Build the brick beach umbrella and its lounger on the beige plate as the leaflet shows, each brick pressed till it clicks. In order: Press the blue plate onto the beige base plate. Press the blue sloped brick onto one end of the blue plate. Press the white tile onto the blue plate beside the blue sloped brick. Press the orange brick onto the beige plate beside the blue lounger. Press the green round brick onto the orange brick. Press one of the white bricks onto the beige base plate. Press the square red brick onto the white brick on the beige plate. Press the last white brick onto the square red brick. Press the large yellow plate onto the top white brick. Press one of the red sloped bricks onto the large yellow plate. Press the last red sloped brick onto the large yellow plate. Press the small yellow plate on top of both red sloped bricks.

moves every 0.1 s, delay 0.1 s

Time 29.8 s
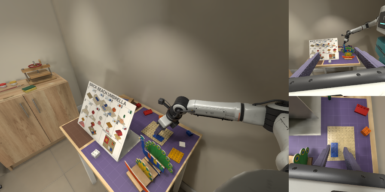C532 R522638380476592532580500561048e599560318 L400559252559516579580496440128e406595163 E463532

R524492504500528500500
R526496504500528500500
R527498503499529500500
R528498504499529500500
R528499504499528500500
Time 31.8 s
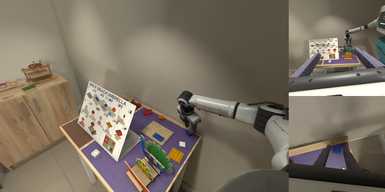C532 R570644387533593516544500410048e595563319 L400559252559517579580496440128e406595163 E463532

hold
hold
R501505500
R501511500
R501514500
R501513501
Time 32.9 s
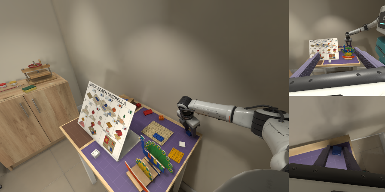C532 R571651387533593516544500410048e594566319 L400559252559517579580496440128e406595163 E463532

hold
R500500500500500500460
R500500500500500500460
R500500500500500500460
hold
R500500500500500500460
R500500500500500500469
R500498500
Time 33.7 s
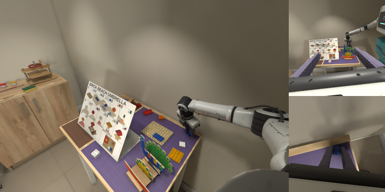C532 R571651387533593516544500410031e594566319 L400559252559517579580496440128e406595163 E463532

R500491500500499500500
R499482500500496500500
R494474499500490500500
R489472497500483500500
R483477496500476500500
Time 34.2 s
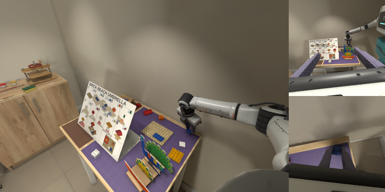C532 R570644387531593519551501414030e596562319 L400559252559517579580496440128e406595163 E463532

R478484495499472500500
R474490494499470500500
R473494494500470500500
R474496494500470500500
R473497494500470500500
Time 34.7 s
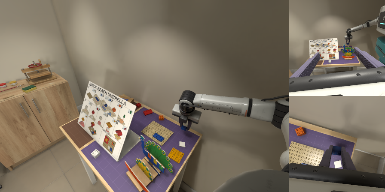C532 R558635384518593532587500451030e602555316 L400559252559516579580496440128e406595163 E463532

R472497494500471501500
R472497494500470501500
R473497494500470500500
R472497494500470500500
R472496494500470500500
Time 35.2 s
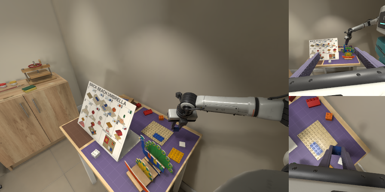C532 R543633381498593537600500506030e604552315 L400559252559516579580496440128e406595163 E463532

R472497494500470500500
R472499494499470500500
R474502495500471500500
R478510496500474501500
R482519495500478500500
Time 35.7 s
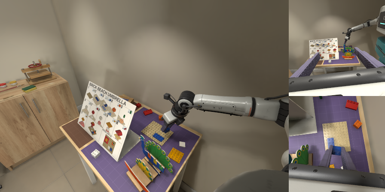C532 R527633377479593530581500558030e603554316 L400559252559517579580496440128e406595163 E463532

R490522497500487500500
R497520499500495500500
R499513500500498500500
R500507500
hold
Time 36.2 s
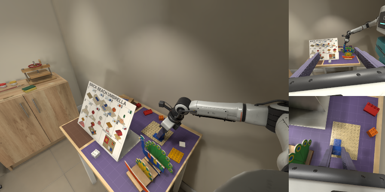C532 R522642376472593524566500575030e600560317 L400559252559517579580496440128e406595163 E463532

hold
R500500500
hold
R500501500
R500505500
R500509500
R500509500
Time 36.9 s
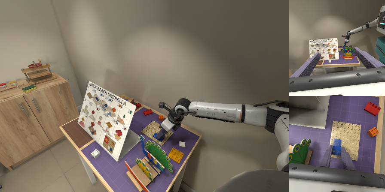C532 R522644376472593524566500575030e599560317 L400559252559517579580496440128e406595163 E463532

R500506501
R499503501
R499501501
R499501499
R500501498
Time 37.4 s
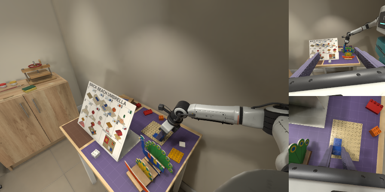C532 R522647376473593524566500575030e598562317 L400559252559516579580496440128e406595163 E463532

R502501499
R504502501
R503504501
R501507499
R501511498499501499500
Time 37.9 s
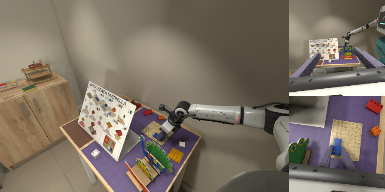C532 R523647376472593524566500575030e599561317 L400559252559516579580496440128e406595163 E463532

R502512498
R502511498
R502510498499500498500
R501506499499500499500
R500502499500500499500
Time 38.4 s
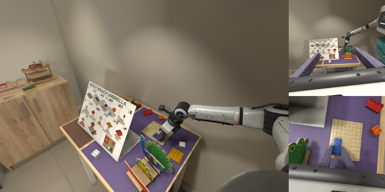C532 R523648377472593524567500575030e598562318 L400559252559516579580496440128e406595164 E463532

R500501500
R500501500500500500500
hold
hold
R500500500500500500518
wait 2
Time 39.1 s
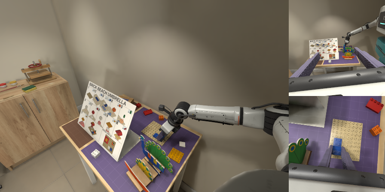C532 R523647376472593524567500575030e599562317 L400559252559516579580496440128e406595163 E463532

hold
hold
hold
R500499500
R500492500
R501482500500501500500
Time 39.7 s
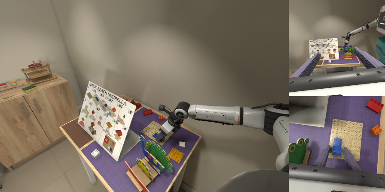C532 R523647376472593524567500575048e599562317 L400559252559517579580496440128e406595163 E463532

R505475499500507500500
R510475497500514500500
R519483495500521500500
R526492494500527500500
R529498493500529500500
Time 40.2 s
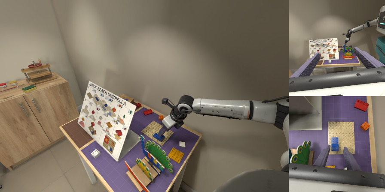C532 R527637375478593530580500560048e603554315 L400559252559516579580496440128e406595163 E463532

R530500493499529500500
R531501492499529500500
R530501492500528500500
R529503492500527500500
R526506494499526500500
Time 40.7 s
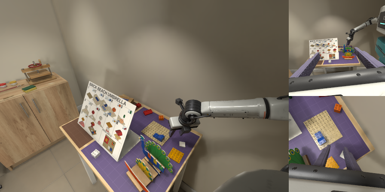C532 R544636371496593537600500510048e608547312 L400559252559516579580496440128e406595163 E463532

R520513495499521500500
R513519497500514499500
R507517498500507499500
R502511499
R500505500
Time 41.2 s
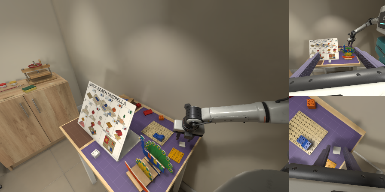C532 R553643368509593535597500477048e608549312 L400559252559517579580496440128e406595163 E463532

hold
hold
hold
R500505501
R501511501
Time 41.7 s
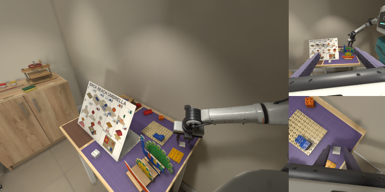C532 R553644368509593536597500477048e607549312 L400559252559517579580496440128e406595163 E463532

R501514501
R501513500
R500510500
R500506500
hold
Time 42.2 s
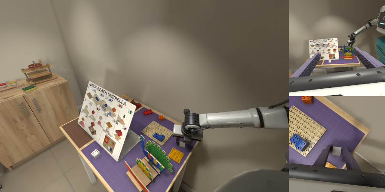C532 R553651369509593535597500477048e606553313 L400559252559517579580496440128e406595163 E463532

R500501500
hold
R500500500
R500500500500500501460
R500500500500500501460
R500500500500500500460
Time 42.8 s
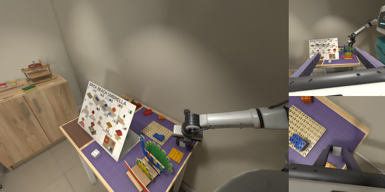C532 R554651369508593536597501477048e606553313 L400559252559517579580496440128e406595163 E463532

hold
hold
R500499500500500500469
R500498500
R500492500
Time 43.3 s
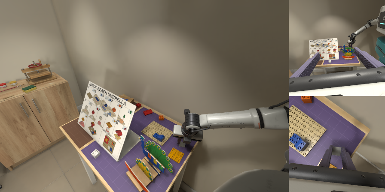C532 R553651369508593535597500477030e606553313 L400559252559517579580496440128e406595163 E463532

R499483500500498500500
R494475502500492500500
R487472505500486500500
R478477508500480500500
R471485510500476500500
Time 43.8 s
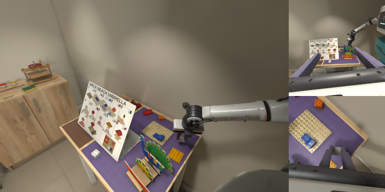C532 R550640370503593537600500492030e608548312 L400559252559516579580496440128e406595163 E463532

R467491512500474500500
R466494512500474500500e490512508
R466494512500474500500
R466494512501473500500
R466496512500473501500
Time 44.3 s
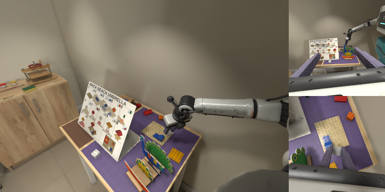C532 R531635376485593533592500540030e604553315 L400559252559517579580496440128e406595163 E463532

R467498512500474501500
R472506510501477500500
R479515507501482500500
R488519504501489500500
R496518502
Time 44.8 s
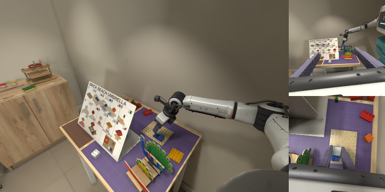C532 R517639382473593524568501574030e595562320 L400559252559517579580496440128e406595163 E463532

R500513500
R500507500500500500500
hold
hold
hold
R501505499
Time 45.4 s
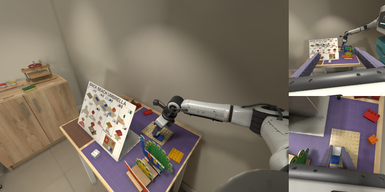C532 R516644382472593524566500575030e593565320 L400559252559517579580496440128e406595163 E463532

R501509499
R500510499
R499507500
R499504501
R498501501
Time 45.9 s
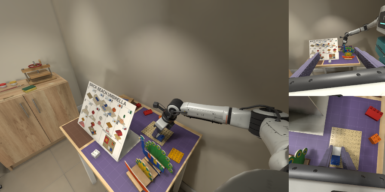C532 R516647382472593524566500575030e592567320 L400559252559517579580496440128e406595163 E463532

R499500499
R501501498
R503501499
R504501501
R502504501
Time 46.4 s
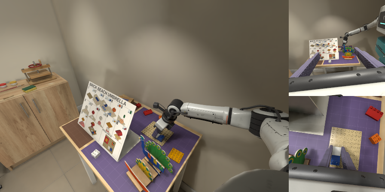C532 R516647382472593524566500575030e592567320 L400559252559516579580496440128e406595163 E463532

R500507499499500499500
R500511498
R501513497
R501511497
R501510497
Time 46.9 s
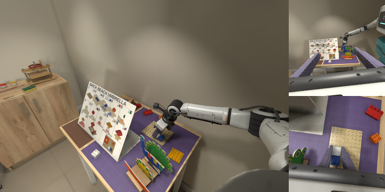C532 R517648382472593525566500575031e592567321 L400559252559516579580496440128e406595163 E463532

R500505498
R499501499499500500500
R499500499
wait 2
R499500500
R499500500500500500518
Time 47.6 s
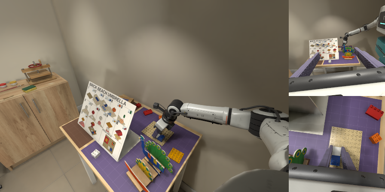C532 R516648382472593524566500575030e592567320 L400559252559516579580496440128e406595163 E463532

R500500500
hold
hold
hold
hold
